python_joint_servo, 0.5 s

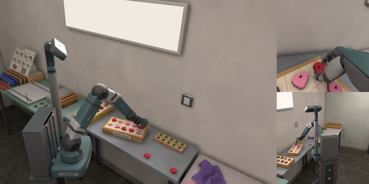R joints -38 30 113 -6 37, 507 391 71, -6 41 -91, 99 16 0, 21, tips 15 21 124, 15 71 126, 7 45 64. Torso joints 594. Camera 366 -966 1081, 6 89 -46, 100 -4 6
arm.servo_j([-0.663, 0.520, 1.973, -0.111, 0.651])
arm.gripper.move(0.021)
arm.move_thumb(0.015, 0.021, 0.124)
arm.move_index(0.015, 0.071, 0.126)
arm.move_middle(0.007, 0.045, 0.064)
torso.move(0.594)

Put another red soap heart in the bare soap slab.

arm.servo_j([-0.662, 0.529, 1.971, -0.118, 0.650])
arm.gripper.move(0.019)
arm.move_thumb(0.016, 0.021, 0.124)
arm.move_index(0.015, 0.070, 0.126)
